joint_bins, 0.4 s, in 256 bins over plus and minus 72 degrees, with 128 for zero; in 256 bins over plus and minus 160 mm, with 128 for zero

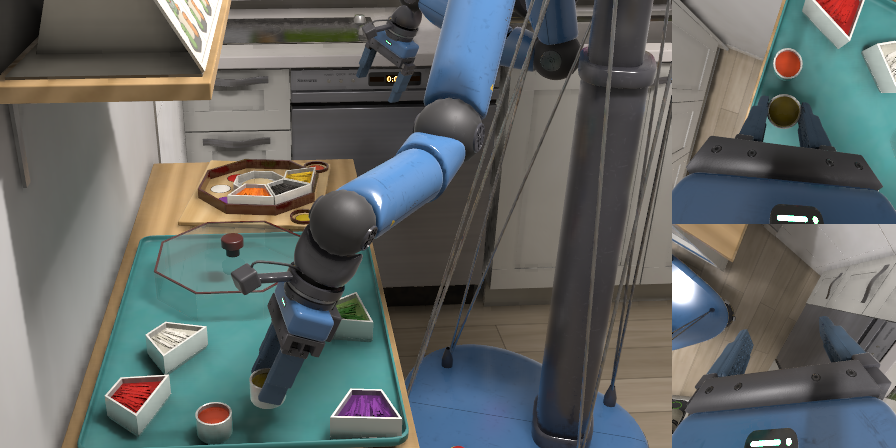R joints 12 -22 136 0 -93 108, 359 -274 917, 35 -8 -93, 81 -48 34, 94. L joints 76 22 73 18 -79 132, 280 737 849, 36 20 -91, 48 -88 0, 43. Torso joints 717. Base. Camera -9 1533 1479, 22 -87 -44, -97 -25 0

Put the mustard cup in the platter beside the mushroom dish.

127 128 128 128 128 128 255 118 109 165 129 109 128 88 128 128 128 128
